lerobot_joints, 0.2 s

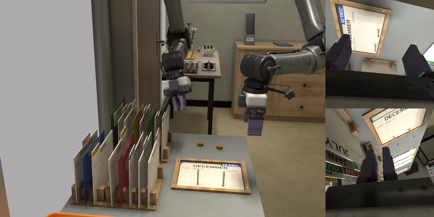R joints -35 -8 -3 124 5 -64 7, 254 -154 188, 43 19 -88, 15 95 27, 13. L joints 33 16 -56 86 35 -93 -41, 472 69 216, 0 0 -100, 100 -3 0, 94. Torso joints 601. Camera 1449 -102 593, -94 -9 -32, -10 100 0
{"right_j1.pos": -34.9, "right_j2.pos": -8.2, "right_j3.pos": -2.9, "right_j4.pos": 123.8, "right_j5.pos": 4.5, "right_j6.pos": -63.9, "right_j7.pos": 7.1, "right_grip.pos": 14, "left_j1.pos": 32.7, "left_j2.pos": 15.8, "left_j3.pos": -56.2, "left_j4.pos": 85.5, "left_j5.pos": 35.4, "left_j6.pos": -92.8, "left_j7.pos": -40.5, "left_grip.pos": 100, "t1.pos": 601.5}

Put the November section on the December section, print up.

{"right_j1.pos": -32.3, "right_j2.pos": -6.5, "right_j3.pos": -0.9, "right_j4.pos": 128.1, "right_j5.pos": 1.2, "right_j6.pos": -78.1, "right_j7.pos": 6.1, "right_grip.pos": 14, "left_j1.pos": 32.7, "left_j2.pos": 15.7, "left_j3.pos": -56.2, "left_j4.pos": 85.5, "left_j5.pos": 35.4, "left_j6.pos": -92.7, "left_j7.pos": -40.5, "left_grip.pos": 100, "t1.pos": 601.7}
